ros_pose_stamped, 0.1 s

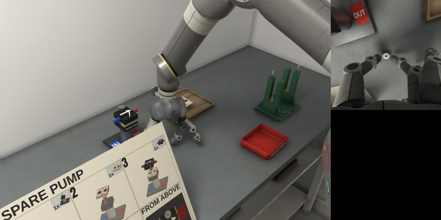R 586 -215 41, 0 0 -100, -77 -64 0, 24, tips 0 -25 176, 30 111 168, 0 23 178, -30 100 174. Base. Camera 346 670 803, 22 -79 -57, -96 -29 3
pose: {position: {x: 0.5861, y: -0.2152, z: 0.0413}, orientation: {x: 0.905, y: -0.425, z: 0.002, w: 0.000}}
gripper: {position: 0.0241}
thumb: {thumb_x: 0.0000, thumb_y: -0.0248, thumb_z: 0.1757}
index: {index_x: 0.0303, index_y: 0.1107, index_z: 0.1684}
middle: {middle_x: 0.0000, middle_y: 0.0226, middle_z: 0.1783}
ring: {ring_x: -0.0303, ring_y: 0.1002, ring_z: 0.1741}
base: {forward: 0.0000, left: 0.0000, turn_left: 0.000}

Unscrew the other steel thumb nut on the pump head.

pose: {position: {x: 0.5950, y: -0.2083, z: 0.0765}, orientation: {x: 0.885, y: -0.466, z: 0.002, w: 0.000}}
gripper: {position: 0.0277}
thumb: {thumb_x: 0.0000, thumb_y: -0.0256, thumb_z: 0.1757}
index: {index_x: 0.0303, index_y: 0.1190, index_z: 0.1617}
middle: {middle_x: 0.0000, middle_y: 0.0243, middle_z: 0.1783}
ring: {ring_x: -0.0303, ring_y: 0.1161, ring_z: 0.1639}
base: {forward: 0.0001, left: 0.0000, turn_left: 0.000}
